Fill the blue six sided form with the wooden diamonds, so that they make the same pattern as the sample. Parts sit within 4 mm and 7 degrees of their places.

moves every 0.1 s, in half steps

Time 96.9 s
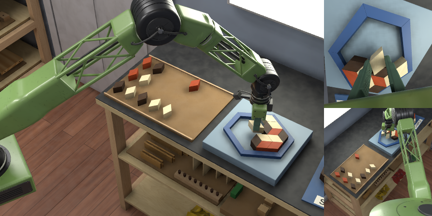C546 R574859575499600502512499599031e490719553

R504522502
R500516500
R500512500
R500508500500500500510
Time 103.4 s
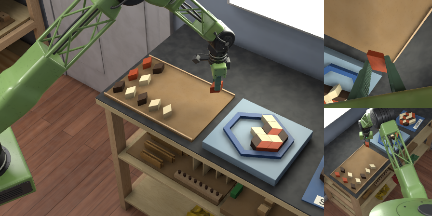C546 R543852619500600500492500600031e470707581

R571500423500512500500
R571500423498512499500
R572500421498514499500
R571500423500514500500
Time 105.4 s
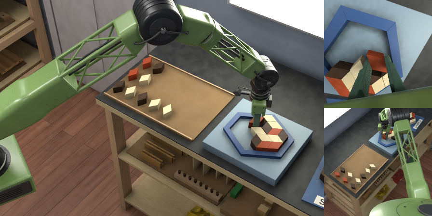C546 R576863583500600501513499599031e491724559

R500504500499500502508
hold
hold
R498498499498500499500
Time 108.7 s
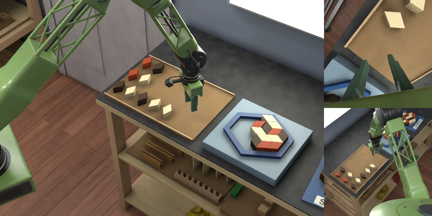C546 R514857601501600500460500592045e461693575

R412526528499478502500
R421536523502480501500
R437534520502484501500
R454524514499488502500
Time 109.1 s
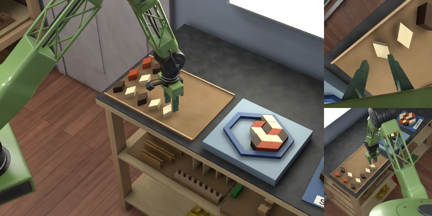C546 R496863606500600500447500585045e457694583

R476512507
R492504502500498500500
hold
hold
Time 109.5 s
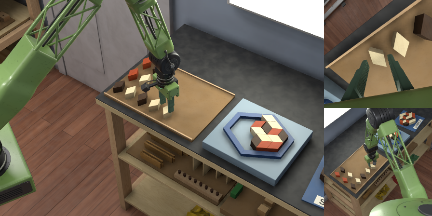C546 R493865607500600500444500583045e457694585

R502516501
R500530500
R500530500
R500516500
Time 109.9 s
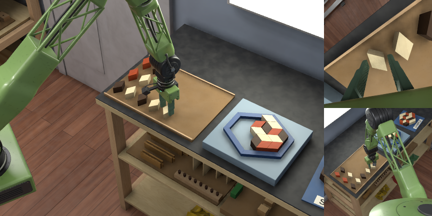C546 R493870607500600500444500583045e459698587

R500506500
hold
R500500500500500500479
hold
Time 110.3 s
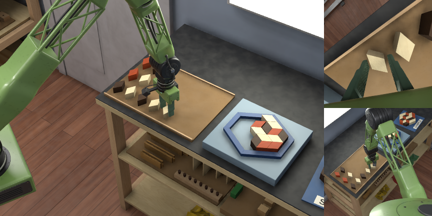C546 R493871607500600500444500583042e460698587

hold
hold
R500496500
R500472500
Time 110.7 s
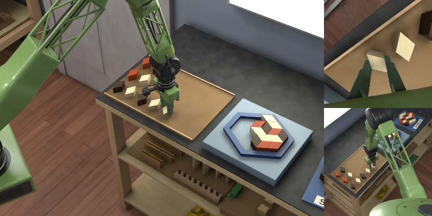C546 R493870607500600500444500583031e460698587

R503444499500498500490
R523436494500488500500
R547442489500478500500
R560452485499470502500
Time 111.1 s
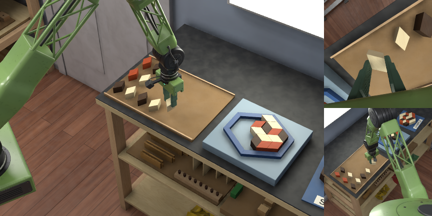C546 R499858606500600500437500578031e455690581

R566458483500464500500
R572476484500462500500
R578490483500462500500
R579498484500462500500
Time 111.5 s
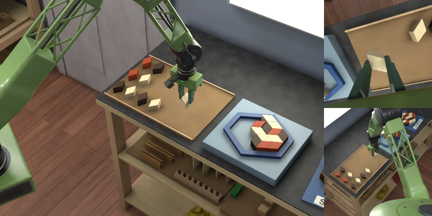C546 R514852602499600500418500557031e459691575

R578500481501462498500
R578502481501462498500
R580502482500462500500
R579500484500462500500
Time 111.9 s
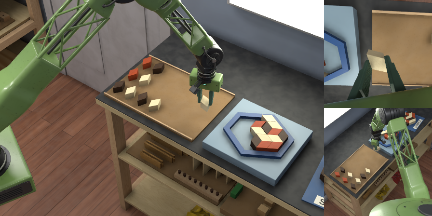C546 R532852598499600500405499530031e467697570

R578500483501462498500
R578500481499462497500
R578502481499462497500
R580502482500462500500
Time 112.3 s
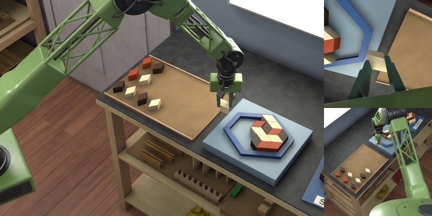C546 R549852594500600500400500501031e475704566

R578500481500462500500
R579500484501462498500
R578500483501464498500
R569506485500468500500
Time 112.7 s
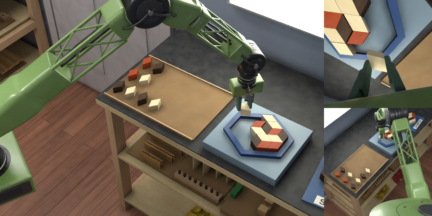C546 R566852590499600500404500472031e483713562

R557510487500476500500
R532506492501488498500
R508500498501496498500
hold
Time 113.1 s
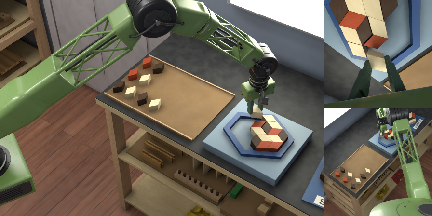C546 R574853588500600500408500461031e487719561

hold
R500516500
R500528500
R499528497
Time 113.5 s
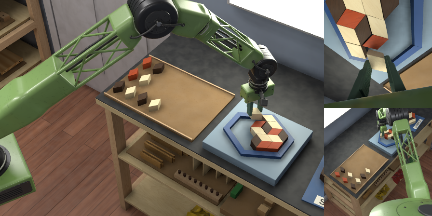C546 R574856588500600500408500461031e488720561

R498516495
R500514496
R501520498
R500520500
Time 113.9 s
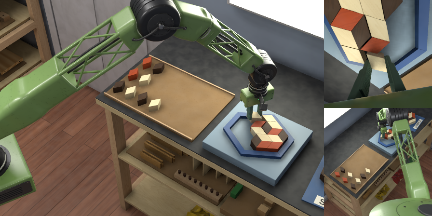C546 R574860587500600500408500461031e490723561

R499516502
R499512502
R500508500500500500510
R500504500500500500508
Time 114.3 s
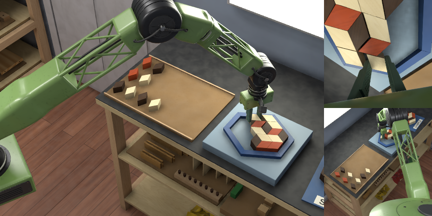C546 R574863587500600500408500461034e490724562

hold
hold
R499498502502500496500
R496490512506500485500
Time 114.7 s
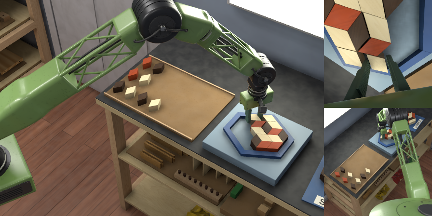C546 R574863588501600501408501461039e490724561

R493480521511500472500
R497484519511500472500
R508496507509500480500
R524504493506500489500
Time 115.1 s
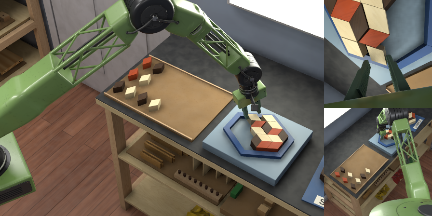C546 R574861591519598508410520462039e485716562

R533500486
R527500487
R515502492
R506500497
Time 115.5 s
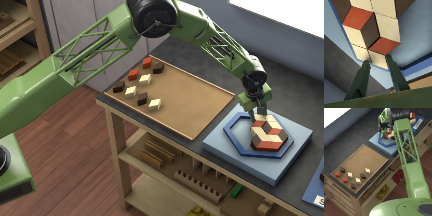C546 R579861588520597509410522462039e487718559

hold
hold
hold
R496482498
